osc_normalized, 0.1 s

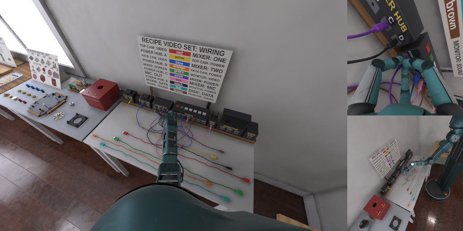R 685 -199 77, 68 -55 -49, -36 -83 43, 2, tips 0 -13 152, 1 1 146, -12 7 151. Base. Head -18 50. Camera 102 -22 794, 62 -20 -76, -30 -95 0

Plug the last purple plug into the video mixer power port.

[0.009, -0.012, -0.001, 0.000, 0.000, 0.000, 0.92, 0.000, 0.013, -0.006, -0.012, -0.006, -0.012, 0.019, -0.006, -0.013, -0.001, 0.000, 0.001, 0.000, 0.000]
